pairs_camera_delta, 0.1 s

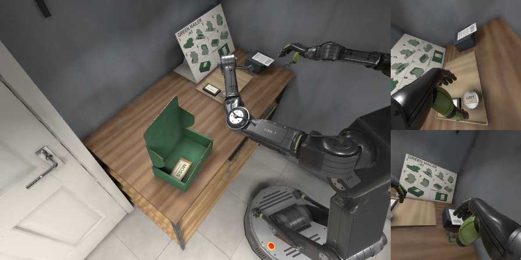R 451 -357 1115, -40 33 86, -34 -92 20, 45, tips 15 17 124, 21 76 125, 4 77 125, -12 77 122, -27 79 109. L 180 -256 1161, -1 59 81, -25 78 -57, 84, tips 15 3 124, 21 -96 125, 4 -96 125, -12 -97 122, -28 -98 106. Base. Camera 1770, 0 -58 -82

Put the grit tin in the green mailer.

R: position x=-1 y=+1 z=-2 rotation rx=+0.1 ry=+0.0 rz=+0.0 grip=+1 thumb thumb_x=+0 thumb_y=+0 thumb_z=+0 index index_x=+0 index_y=+0 index_z=+0 middle middle_x=+0 middle_y=+0 middle_z=+0 ring ring_x=+0 ring_y=+0 ring_z=+0 | L: position x=-3 y=+1 z=-2 rotation rx=+0.4 ry=-0.3 rz=-0.3 thumb thumb_x=+0 thumb_y=+0 thumb_z=+0 index index_x=+0 index_y=+0 index_z=+0 middle middle_x=+0 middle_y=+0 middle_z=+0 ring ring_x=+0 ring_y=+0 ring_z=+0 little little_x=+0 little_y=+0 little_z=+1 | base forward=+0 left=+0 turn_left=+0.0
